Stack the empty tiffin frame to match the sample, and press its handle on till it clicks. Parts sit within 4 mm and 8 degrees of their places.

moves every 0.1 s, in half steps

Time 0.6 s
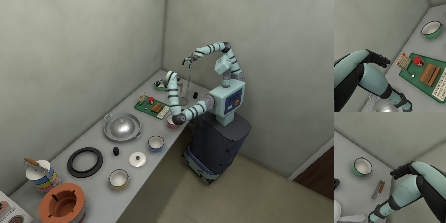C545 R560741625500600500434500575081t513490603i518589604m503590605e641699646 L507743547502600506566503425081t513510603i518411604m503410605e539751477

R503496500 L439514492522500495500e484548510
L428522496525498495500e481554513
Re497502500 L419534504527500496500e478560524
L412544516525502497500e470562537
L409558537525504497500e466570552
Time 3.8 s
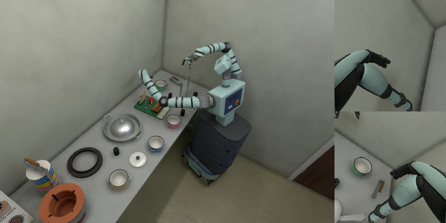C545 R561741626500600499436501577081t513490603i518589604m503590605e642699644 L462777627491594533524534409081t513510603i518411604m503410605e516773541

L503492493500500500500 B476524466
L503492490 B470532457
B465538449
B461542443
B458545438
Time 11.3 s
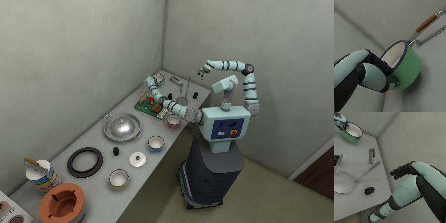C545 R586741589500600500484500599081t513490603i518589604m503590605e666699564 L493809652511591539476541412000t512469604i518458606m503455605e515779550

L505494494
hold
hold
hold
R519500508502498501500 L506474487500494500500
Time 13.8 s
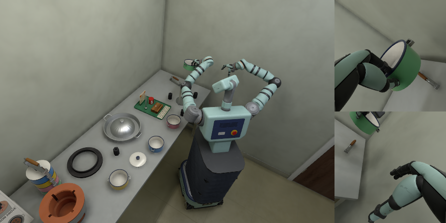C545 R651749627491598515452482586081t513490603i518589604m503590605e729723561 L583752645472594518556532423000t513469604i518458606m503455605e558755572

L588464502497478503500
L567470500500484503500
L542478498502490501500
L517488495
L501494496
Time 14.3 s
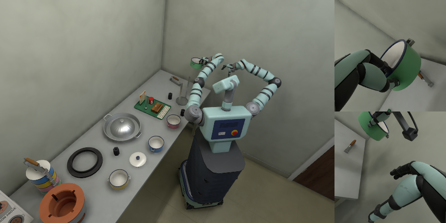C545 R651749627491598515452482586081t513490603i518589604m503590605e729723562 L597746646468594514564532430000t513469604i518458606m503455605e582741569

hold
hold
hold
hold
R498494496 L495498493
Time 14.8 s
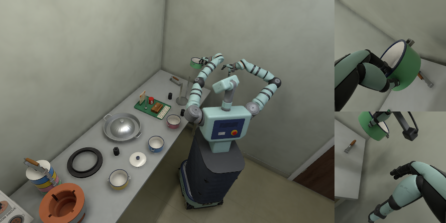C545 R651749627491598515452482586081t513490603i518589604m503590605e729723561 L597746646468594514563532430000t513469604i518458606m503455605e582741569

R497492495 L491498492
R497494495
L495498493
hold
hold
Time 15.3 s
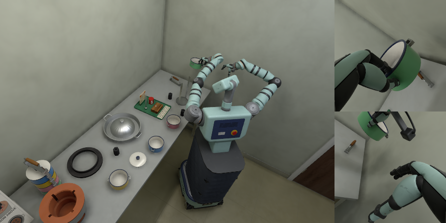C545 R651749627491598515452482586081t513490603i518589604m503590605e729723561 L596747646469594514563532429000t513469604i518458606m503455605e581742569

R498496496 L498496493
B494501504
B480502513
B465503523
B454504530
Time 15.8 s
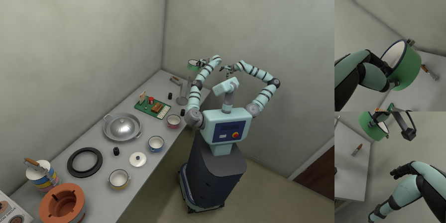C545 R644749618490598514448483584081t513490603i518589604m503590605e726722557 L588747635468594512567531433000t513469604i518458606m503455605e577742559

B448504534
B447504535
L500504497 B452504532
L499506504 B462503525
B476502516
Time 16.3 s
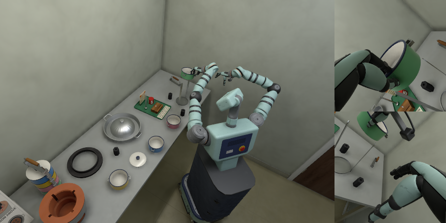C545 R631748591489598514439482577081t513490603i518589604m503590605e719723542 L573746601467594509574532441000t513469604i518458606m503455605e571742526

L499500507
hold
hold
hold
hold
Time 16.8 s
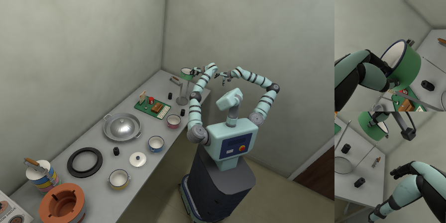C545 R630749593489598513438483577081t513490603i518589604m503590605e718723541 L573747602467594508574531441000t513469604i518458606m503455605e571742523

hold
hold
hold
hold
hold
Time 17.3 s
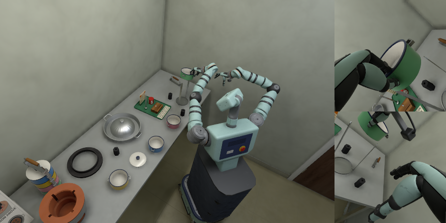C545 R630749592489598513438482577081t513490603i518589604m503590605e718723541 L573747602467594508574532441000t513469604i518458606m503455605e571742523

L499510489497500500500
L499526486494500501500
L497536487
L499538492t503485494i499507497
L498538493
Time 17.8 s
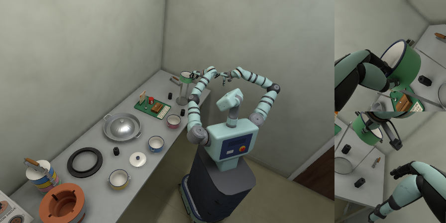C545 R630749592489598513438482577081t513490603i518589604m503590605e718722541 L573756600466594506574530440000t513468604i518458606m503455605e569749524

L498536493
L496530489504500498500
L494522485507500495500
L493518487511500493500
L495518491515498491500
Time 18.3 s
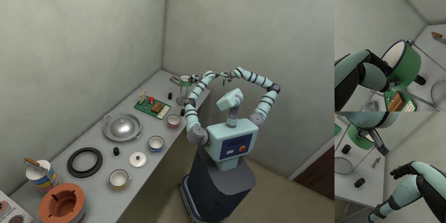C545 R630749592488598514438482577081t513490603i518589604m503590605e718722541 L572764599471595512576531442000t513468604i518457606m503454605e564760524

L499522494512498492500
L501524498507500495500e484514497
L500514497504500498500e488504498
L499502494
L499496494
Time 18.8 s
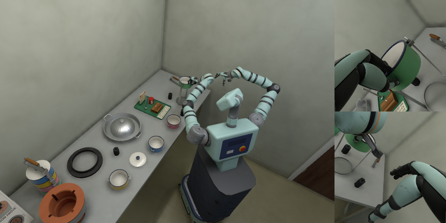C545 R630749592488598514438482577081t513490603i518589604m503590605e718722541 L572769599474595517577531444000t513468604i518457606m503454605e560765524

hold
L498498496
L499514494m501506497
L499532494
L499554494502502501500
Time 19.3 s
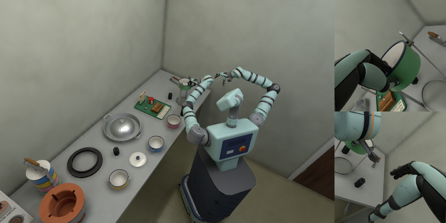C545 R630749592489598513438482577081t513490603i518589604m503590605e718722541 L572774599474595517577531444000t513468604i518457606m504454605e560767523

L499572494
L499584494502502501500e482540491
L501588496502502501500e483536489
L499588494502502501500e489536488
L501586493502502501500e492534488
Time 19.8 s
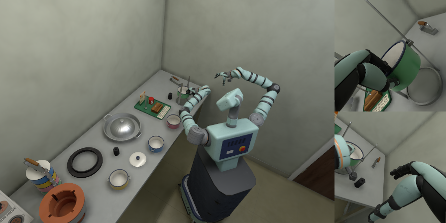C545 R630749592488598514438482577081t513490603i518589604m503590605e718722541 L572799599472594518575533443000t513468604i518457606m504455605e556779520

L501582493502502501500
L499574494
L500556497
L500536497
L499524494
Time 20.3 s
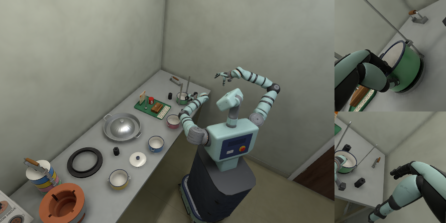C545 R630749592489598514438482577081t513490603i518589604m503590605e718722541 L572817599472594519575534443000t513468604i518457606m504455605e555787518

L499516494500502500500t502490496i499506497m500504498
L500508497t501496499i500502499m500501499
Lt500501500i500499500m500499500
Lt500502500i500499500m500499500
Lt500502500i500498500m500498500
L498498496t500503500i500498500m500498500
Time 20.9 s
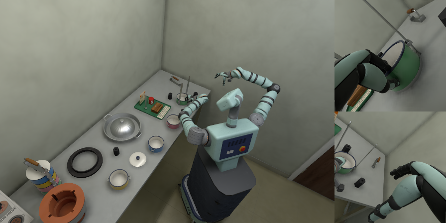C545 R630749592489598514438482577081t513490603i518589604m503590605e718722541 L573819599472594519574534442003t513470604i518455606m504453605e555788517

Lt500506500i500493500m500494500
Lt500506500i500492500m500494500
Lt500503501
Rt500501500i500499500m500499500 L500496497i499496500
Rt500506501i500494501m500493500 L500482497
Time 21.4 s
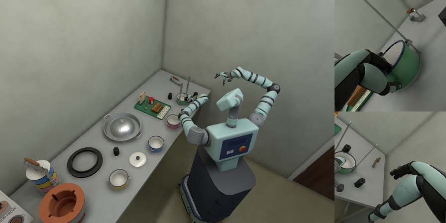C545 R630749592489598514438482577081t513490603i518589604m503589605e718722541 L573819599472594519574534442016t513475605i518447606m504446605e555788517

Rt500511501i500488501m500488500 L500462497e497484507
Rt500515501i500486501m500488500 L505452478501502498500t500506500i500495500m499494500e486494501
Rt500513500i500488500m500488500 L512448453501508498500t500511500i500490500m499490500e476514488
Rt500511500i500489500m500488500 L503448433498516499500e460530476
Rt500512500i500489500m500488500 L482450421494520498500e445536466
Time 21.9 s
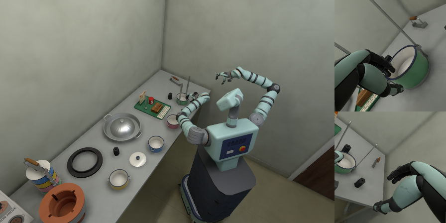C545 R631749592488598513438482577052t513507605i518571606m503572605e718722541 L574807590475594521570533437032t513483605i518438606m503438605e549790515

Rt500513500i500488500m500488500 L458446425494522498500e435528463
Rt500511500i500488500m500488500 L441438437495522496500e428510465
Rt500510500i500494500m500489500 L433434443495520496500e428496468
Rt500503500i500494500m500495500 L432432445496520499500
Rt500503500m500496500 L433430446496522499500
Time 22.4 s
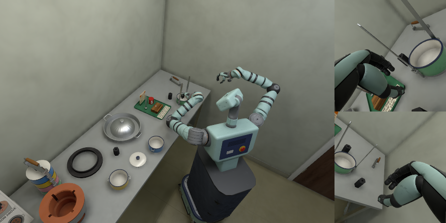C545 R630749592488598513438482577022t513522605i518557606m503556605e718723541 L559791573482596522556528422037t513486605i518436606m503436605e530793505

Rt501508498i500493498m500497499 L432428445494522498500e419456460
Rt500500499i500499500m500499500 L432430445494520498500e403426452
Rt500505499i500496499m500498499 L432430445494520498500e412430444
Rt501517494i499489496m500494498 L432428445495522496500
Rt500500501i500501500m500501500 L433428446495522496500
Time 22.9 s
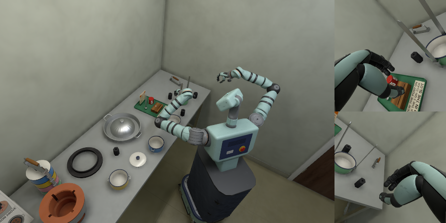C545 R630749592489598514438482577009t513529603i517549604m504552604e718723541 L540772559489597521539524411037t513486605i518436606m503436605e508779491

Rm500502501 L433430446494522498500e461476450
L435432447494520498500e470480455
L438434450497520497500e474478459
L439436451497520497500e478476464
L452448461496516499500e485480475
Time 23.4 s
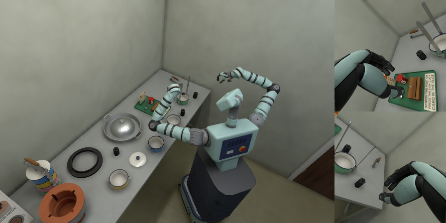C545 R630749592489598514438482577016t513525605i518553605m503554605e718723541 L522754545496598519520519404037t513486605i518436606m503436605e498772477

L469464472497510500500e491484485
L483478483
hold
L501496498500500500500
hold
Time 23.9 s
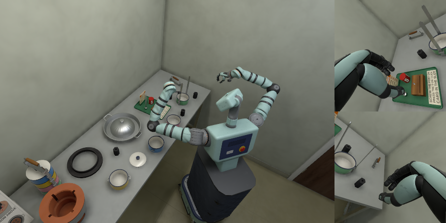C545 R630749592489598514438482577016t513525605i518553605m503554605e718723541 L518749541497598518516518403037t513486605i518436606m503436605e497769475

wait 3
R503498500 L504496501
L503496503
hold
L501498498
hold
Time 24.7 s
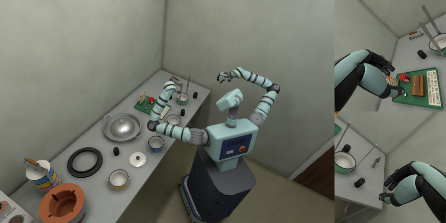C545 R630749592489598514438482577016t513525605i518553605m503554605e718723541 L518749542497598518516518403037t513486605i518436606m503436605e497769475

hold
R497498495499500502500
R486500489494500508500
R471502482487500516500
R455504473480500522500e481500513
R438504462472502529500e476500517
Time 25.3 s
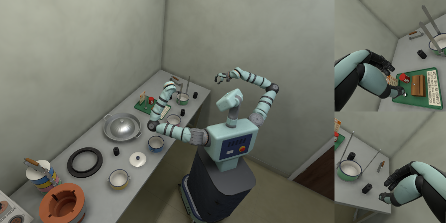C545 R623750588478598504440483578016t513525605i518553605m503554605e716723542 L518749542497598518516518403037t513486605i518436606m503436605e497769475

R424502451463504537500e472506521
R414500441450504542500e469514526
R408496433438506548500e466514526
R404488425426508550500e460520530
R401478419412512552500e451522532
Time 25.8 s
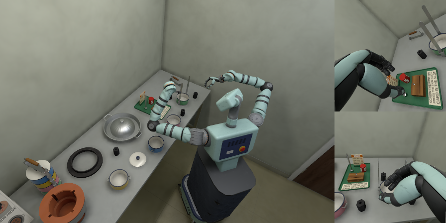C545 R597749570441571461448504586016t513525605i518553605m503554605e707726549 L518749542497598518516518403037t513486605i518436606m503436605e497769475

R403468419397514551500e451528532
R410460427384516548500e448534532
R418454439371518542500e444538532
R424454454359518538500e442544530
R432460473348518532500
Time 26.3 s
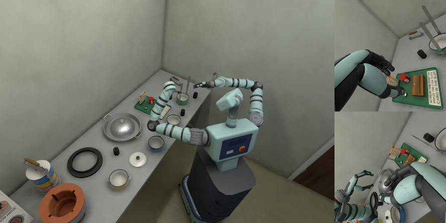C545 R572735552420476445446568550016t513525605i518553605m503554605e693733557 L518749542497598518516518403037t513486605i518436606m503436605e497769475

R439470489341516528500
R445488504339514524500
R450508514337514520500e433564516
R453532516337514517500e436558510
R458554510339514514500e435560504
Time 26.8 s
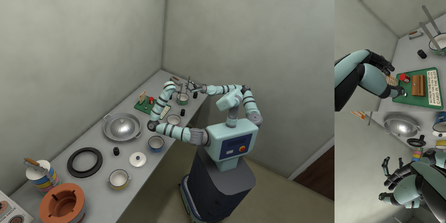C545 R556734557429442540430549448016t513525605i518553605m503554605e675748562 L518749542497598518516518403037t513486605i518436606m503436605e497769475

R463574504343516512500e436562500
R472588493350518510500e438558494
R479596478360522508500e444556490
R486596463370524505500e446552484
R491592451382528502500e448548481
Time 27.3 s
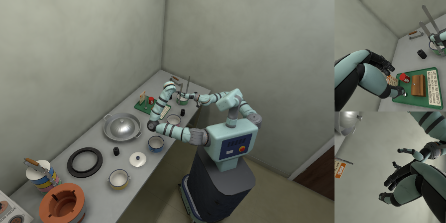C545 R548762555445533576419459459016t513525605i518553605m503554605e659764560 L518750542497598518516518403037t513486605i518436606m503436605e497769475

R497582443396530501500e451542478
R502572440412530498500e455538479
R507562441426530496500e459532477
R508550442437528495500e464528478
R510538446447526496500e468522479
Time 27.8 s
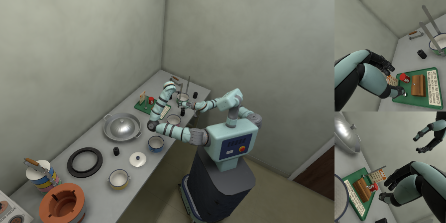C545 R549784538463584540416451523016t513525605i518553605m503554605e647774554 L518749542497598518516518403037t513486605i518436606m503436605e497769475

R509530454458522494500e473520483
R510522462468518495500e479514485
R508516471477514497500e484512487
R508508478484510497500e489508491
R506502487491506498500
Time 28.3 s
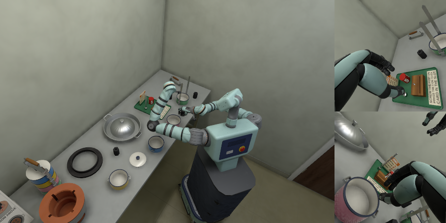C545 R551791527471594519420465549016t513525605i518553605m503554605e641778550 L518750541497598518516518403037t513486605i518436606m503436605e497769475

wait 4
R504498498
hold
R503496500
R503496500
hold
hold
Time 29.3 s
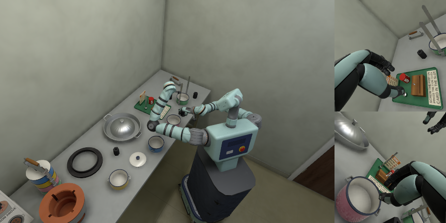C545 R551791527471594518420466550016t513525605i518553605m503554605e641778549 L518750542497598518516518403037t513486605i518436606m503436605e497769475

R504514498
R504536498
R501554498
R501566498
R504556498
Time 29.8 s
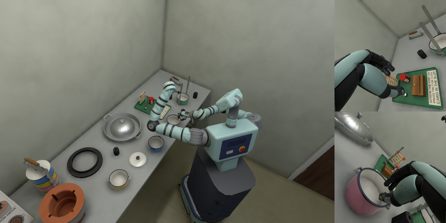C545 R551805527471594518420466550016t513525605i518553605m503554605e643785548 L518750542497598518516518403037t513486605i518436606m503436605e497769475

R504536498e510516498
R501516498e506504499
R501504498e503500500
Re502500501
hold
R503498500
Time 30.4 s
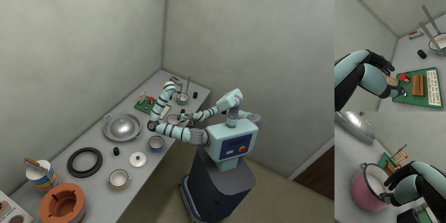C545 R551809527471594518420466550016t513525605i518553605m503554605e644788548 L518750541497598518516518403037t513486605i518436606m503436605e497769475

R504508498499502502500
R504520495
R504530495
R503534497t500504500i500498500m500497500
R503530497t500506500i500496500m500495500
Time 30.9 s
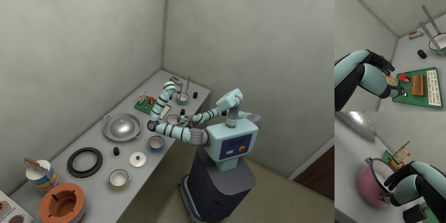C545 R551816526471594518421466551015t513526605i518553605m503554605e646792546 L518749541497598518516518403037t513486605i518436606m503436605e497769475

R504522498i500496500m500495500e503504500
R503510500t500505500i500496500m500495500
R503500500t500505500i500496500m500495500
Rt500505500i500495500m500495500
Rt499500500i500495500
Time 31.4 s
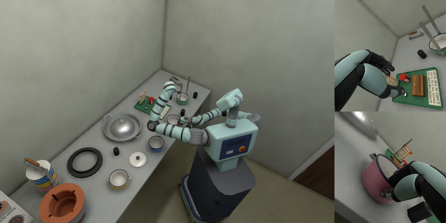C545 R551819526471594518421466551002t513533605i518547605m503547606e646792546 L518749541497598518516518403037t513486605i518436606m503436605e497769475

Rt500501499i500497500m500498499
R501498498t500507497i500497498m500497498
Rt501514495i499495497m500496497
R503496497t502517494i499493496m500495497
R504484498502500501500t502515495
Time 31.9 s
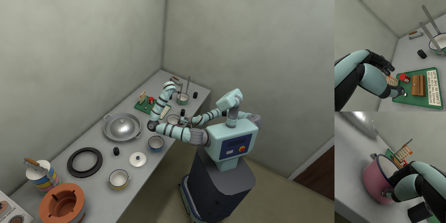C545 R551819526471594518421466551000t513534604i517546605m503546605e646792546 L518750542497598518516518403037t513486605i518436606m503436605e497769475

R503472500502500504500
R503462500505502507500t501513495i500491497
R504454498505502507500
R503460497503500505500
R503472497503500505500
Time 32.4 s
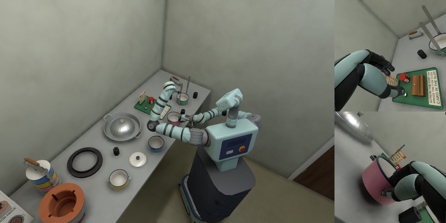C545 R551810526467592521423461550000t513535604i518547605m503546605e645791547 L518749541497598518516518403037t513486605i518436606m503436605e497769475

R504484498
Re501492506
hold
R501496498
R501492498
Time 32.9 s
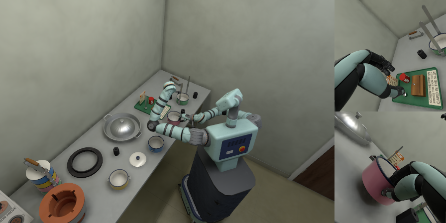C545 R551809526466592522423460550000t513535604i518547605m503546605e645790547 L518750542497598518516518403037t513486605i518436606m503436605e497769475

R503476503502498501500
R507454508
R509428515503498500500e502460517
R509408520503496500500e501444521
R509396520503496500500e501438521
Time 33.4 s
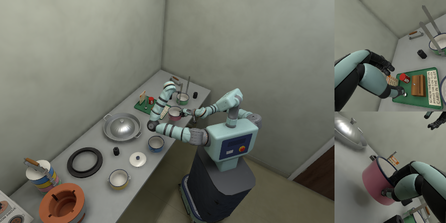C545 R552794530466591522422459547000t513535604i518547605m503546605e645781551 L518749542497598518516518403037t513486605i518436606m503436605e497769475

R511392522503496500500e499436520
R511390522503496500500e502434517
R511392524503496500500
R510392523503496500500
R511392522503498500500
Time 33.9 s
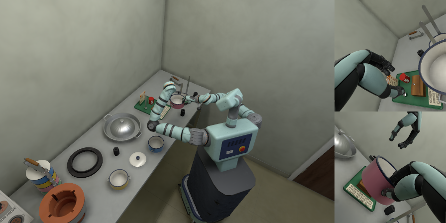C545 R554765536466591522420459543000t513535604i518546605m503546605e646763555 L518750542497598518516518403037t513486605i518436606m503436605e497769475

R511392522504498498500
R511392524504496498500
R513394528503496500500
R515402538503496500500
R523426560503494500500 L504496498
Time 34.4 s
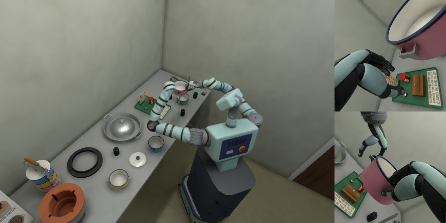C545 R557737545468592523417461539000t513535604i518546605m503546606e647744555 L518750541497598518516518403037t513486605i518436606m503436605e497769475

R529454582503494500500
R533490593504496501500
R534516597504496501500
R533528596504496498500
R531530595
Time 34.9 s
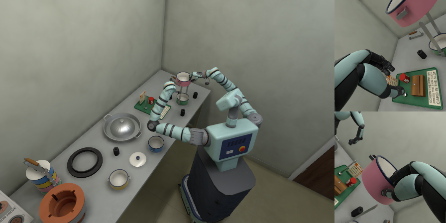C545 R565736571468592524415461534000t513535604i518546605m503547606e657750559 L518750542497598518516518403037t513486605i518436606m503436605e497769475

R533530593503498500500e521544509
R533530593504496498500t502512495i499490496m501493497
R531530592504496498500
R530526584504498501500
R525520561504498501500
